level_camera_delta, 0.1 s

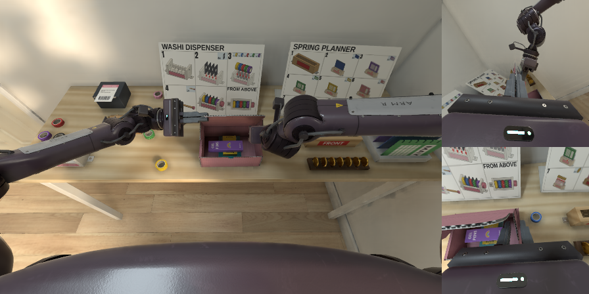R 138 488 394, -1 70 72, 100 0 1, 20. L -49 405 378, 99 -15 -8, 1 54 -84, 2. Base. Head 0 56. Camera 639, 0 83 56, 100 0 0

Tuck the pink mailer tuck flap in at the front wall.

R503484485501500501500 L500501500500500500498 B500500500 E501500
